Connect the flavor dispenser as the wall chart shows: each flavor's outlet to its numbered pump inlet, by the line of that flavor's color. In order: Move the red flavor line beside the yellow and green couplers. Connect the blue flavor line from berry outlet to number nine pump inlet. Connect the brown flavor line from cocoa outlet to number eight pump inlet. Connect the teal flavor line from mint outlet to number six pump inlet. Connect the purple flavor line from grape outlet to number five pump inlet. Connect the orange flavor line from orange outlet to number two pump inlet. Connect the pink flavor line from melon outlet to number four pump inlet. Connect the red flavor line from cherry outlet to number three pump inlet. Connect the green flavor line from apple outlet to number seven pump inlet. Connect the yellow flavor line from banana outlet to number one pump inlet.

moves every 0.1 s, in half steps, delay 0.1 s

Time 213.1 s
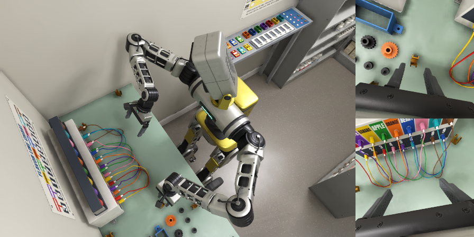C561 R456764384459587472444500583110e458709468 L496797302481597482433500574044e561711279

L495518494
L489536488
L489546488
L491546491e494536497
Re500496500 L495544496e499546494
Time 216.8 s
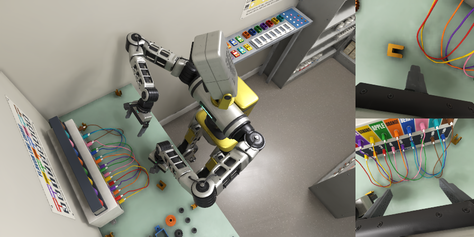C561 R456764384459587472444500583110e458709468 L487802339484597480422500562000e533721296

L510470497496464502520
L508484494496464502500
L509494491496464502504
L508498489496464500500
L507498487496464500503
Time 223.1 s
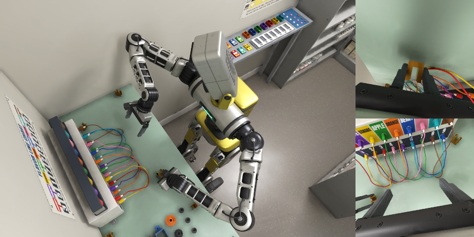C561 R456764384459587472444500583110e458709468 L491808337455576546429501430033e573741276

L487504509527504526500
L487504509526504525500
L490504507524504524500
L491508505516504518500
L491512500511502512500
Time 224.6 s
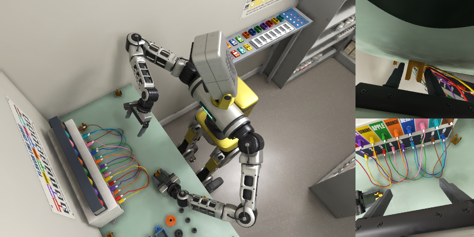C561 R456764384459587472444500583110e458709468 L486813339440544567426500433047e583763283

L506492495
L513478486
L520456478500500500503
L523438474
L526428473496504497510
L529422469491508491500
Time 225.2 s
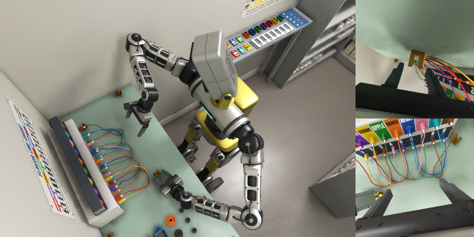C561 R456764384459587472444500583110e458709468 L490804335440544566426500433050e588757279

L532426467484514486514
L536436465477518483500
L536442465475520482514e502440487
L536444465475522482500
L534444466473522483514
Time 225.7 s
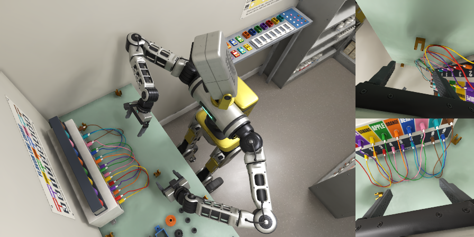C561 R456764384459587472444500583110e458709468 L498785326454561565418500443088e593740274

L533444464473520483500
L531448468475518486508
L524460476478516489500
L515474485487512493500
hold
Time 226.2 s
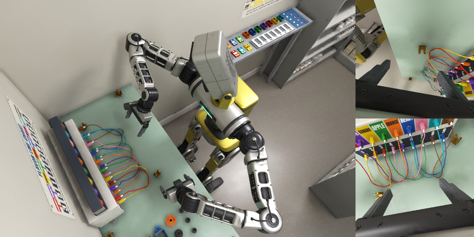C561 R456764384459587472444500583110e458709468 L507772318473579555410499456110e592731273

L502498499
hold
hold
L493502499494506497496
L486504498486514494490
L478506498481520494500
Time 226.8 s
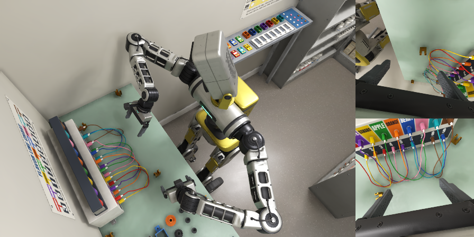C561 R456764384459587472444500583110e458709468 L508770317478583552408500461107e590730273

L478506496478524493494
L476506497476526492500
L476506497475528495494
L476508497473528496500
L475506495474526498494e444482514
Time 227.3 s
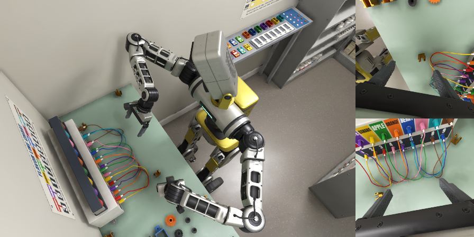C561 R456764384459587472444500583110e458709468 L501772316494593537401500483088e573728274

L475506495475526500500e451476514
L475506495475526500493e456480514
L476506497473526501500e458486515
L476506497474528502494e461486516
L476508497475528504500e467490515
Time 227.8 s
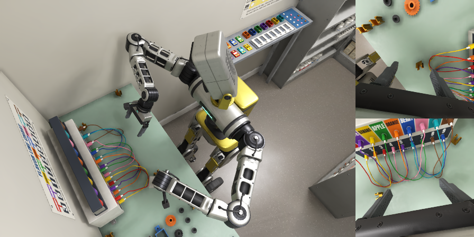C561 R456764384458587472444500583110e458709468 L495774315501599514400500508075e560723278

L473506496476526506494e467494515
L474506498474526507500e470490516
L476506497475526509494e477492512
L476508497475526509500e482496509
L473506496478526509494e481490512
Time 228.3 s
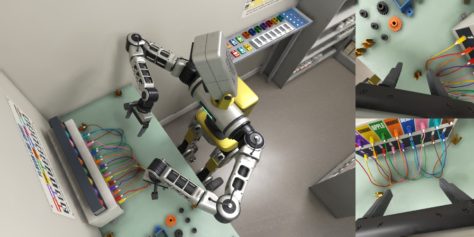C561 R456764384459587472444500583110e458709468 L488776314497600491406500533057e551720282

L474508498479528511500e485494510
L476504497477528512493
L476504497478528514500
L476506497479526516494
L475506495480526517500
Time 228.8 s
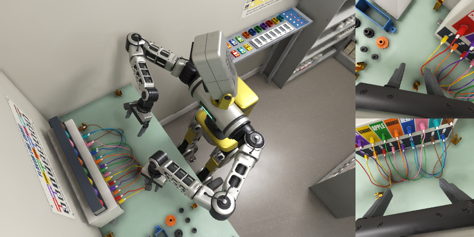C561 R456764384459587472444500583110e458709468 L481777313482595473417500556044e548719284

L476506497482526516494
L475508495482526516500
L472510494482526518494
L467516493485526519500
L459522490487524518500
